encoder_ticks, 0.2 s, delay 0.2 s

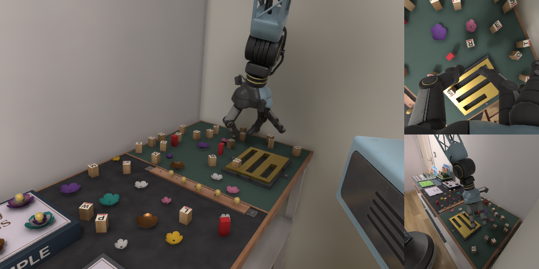R joints -47 47 -28 108 53 19 46, 710 297 91, 28 7 -96, 42 -91 6, 31, tips 0 -28 176, 30 124 157, 0 26 178, -30 125 157. Torso joints 585. Base. Camera -102 374 394, 93 6 -37, 9 -99 6
1508,2586,1730,3272,2652,2265,2571,31,0,-28,176,30,124,157,0,26,178,-30,125,157,585,0,0,2048

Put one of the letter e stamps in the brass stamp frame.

1440,2701,1564,3123,2611,2465,2877,30,0,-28,176,30,124,157,0,26,178,-30,124,158,585,0,0,2048
